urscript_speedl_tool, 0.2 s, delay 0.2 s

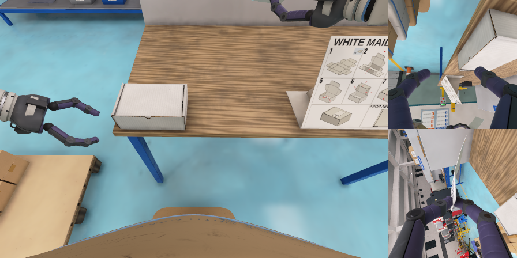R 177 154 440, -55 24 80, -7 94 -33, 0, tips 0 -5 145, 0 6 146. L -262 374 248, 68 71 18, -26 0 97, 70, tips 0 43 145, 0 -43 145. Base. Head 0 57. Camera 538, 0 84 54, 100 0 0

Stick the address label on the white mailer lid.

speedl(in_tool([0.006, 0.001, 0.001, 0.00, 0.00, 0.00]), a=5) # right
rq_move(255) # right
set_thumb([0.000, 0.000, 0.000]) # right
set_index([0.000, 0.000, 0.000]) # right
speedl(in_tool([-0.003, 0.002, 0.003, 0.00, 0.00, 0.00]), a=5) # left
rq_move(115) # left
set_thumb([0.000, 0.000, 0.000]) # left
set_index([0.000, 0.000, 0.000]) # left
set_base([-0.026, 0.198, -0.05])
set_head([0.00, 0.00])
